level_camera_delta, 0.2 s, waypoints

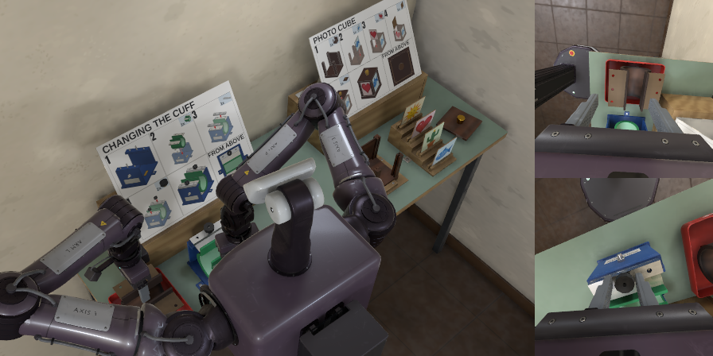R -48 1432 899, 0 100 0, -92 0 -39, 36. L -290 1311 752, 0 100 0, -63 0 78, 80. Base. Camera 1572, 2 77 64, 100 -2 0

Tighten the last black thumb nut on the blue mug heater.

R499500499500446500500 L500500500 B500500500
